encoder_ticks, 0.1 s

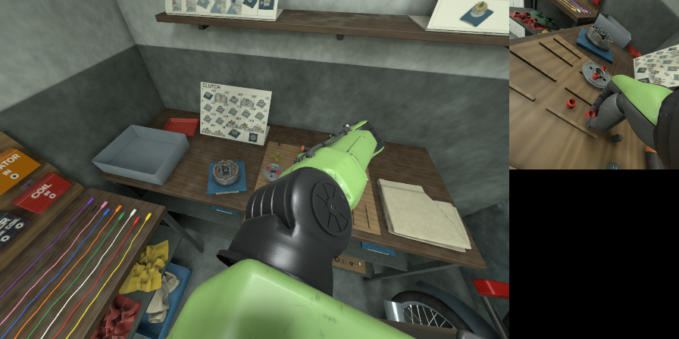R joints -57 65 42 56 56, 76 -649 32, 0 1 -100, 98 20 0, 5, tips 15 31 124, 16 60 126, 6 44 67, -10 41 59. Torso joints 830. Base. Head -66 52. Camera 80 -69 728, 25 -56 -79, -91 -41 0
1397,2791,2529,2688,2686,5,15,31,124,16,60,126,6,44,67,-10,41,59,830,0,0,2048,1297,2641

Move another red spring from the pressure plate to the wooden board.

1397,2791,2529,2688,2686,0,16,34,124,16,57,125,6,44,66,-10,41,59,830,0,0,2048,1297,2641
